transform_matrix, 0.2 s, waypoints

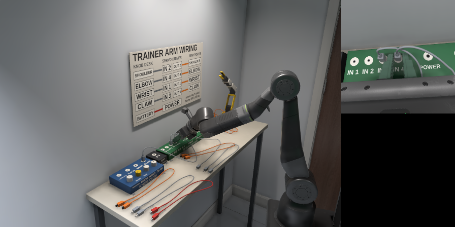R 636 -98 878, 68 -22 -70, -31 -95 0, 17. Base. Camera 247 1079 1463, 32 -89 -34, -94 -34 -1
matrix: 0.664 -0.308 0.682 0.636 -0.215 -0.951 -0.221 -0.098 0.716 0.000 -0.698 0.878; gripper: 0.017
base: 0.000 0.000 0.000

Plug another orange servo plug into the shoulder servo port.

matrix: 0.664 -0.308 0.681 0.630 -0.215 -0.951 -0.221 -0.096 0.716 0.000 -0.698 0.884
